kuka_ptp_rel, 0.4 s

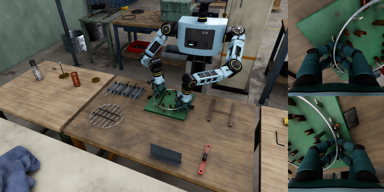R joints 21 36 -26 117 49 -105 159, 428 -188 30, 8 15 -99, -47 -87 -17, 0, tips 19 -6 130, 19 7 130, -19 7 130, -19 -7 130. L joints 64 5 -64 61 -115 92 -70, 528 -7 30, -8 -15 -98, -46 -87 17, 0, tips 19 6 131, 19 -8 130, -19 -9 130, -19 5 130. Torso joints 709. Base. Camera 1482 167 871, -72 -32 -61, -37 93 -6

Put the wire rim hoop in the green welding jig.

R: PTP_REL {A1 0.07, A2 -0.03, A3 -0.03, A4 -0.12, A5 0.01, A6 0.00, A7 -0.04}
R: GRIP(14.7)
R: SET_thumb({thumb_x 0.0, thumb_y -9.9, thumb_z 1.0})
R: SET_index({index_x 0.0, index_y 11.0, index_z 2.0})
R: SET_middle({middle_x 0.0, middle_y 10.6, middle_z 2.0})
R: SET_ring({ring_x 0.0, ring_y -9.9, ring_z 1.6})
L: PTP_REL {A1 0.04, A2 -0.08, A3 0.01, A4 -0.20, A5 0.01, A6 -0.02, A7 -0.10}
L: GRIP(18.2)
L: SET_thumb({thumb_x 0.0, thumb_y 12.0, thumb_z 0.6})
L: SET_index({index_x 0.0, index_y -10.0, index_z 1.3})
L: SET_middle({middle_x 0.0, middle_y -7.3, middle_z 1.9})
L: SET_ring({ring_x 0.0, ring_y 9.6, ring_z 1.3})
